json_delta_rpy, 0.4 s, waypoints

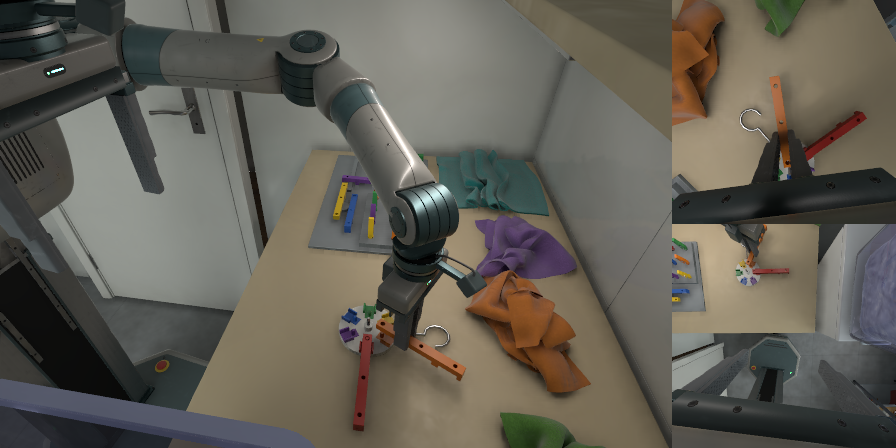R 412 -54 358, 0 0 -100, 0 -100 0, 128. L 729 117 46, 0 0 -100, -33 -94 0, 15. Base. Camera 753 -278 592, -27 74 -62, 95 32 -3

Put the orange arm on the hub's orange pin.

{"right": {"position": {"x": -0.2, "y": 0.1, "z": 0.1}, "rotation": {"roll": -0.1, "pitch": -0.1, "yaw": 0.0}}, "left": {"position": {"x": 0.3, "y": -0.2, "z": -10.1}, "rotation": {"roll": -0.3, "pitch": -0.4, "yaw": -0.4}, "grip": 0.00}}
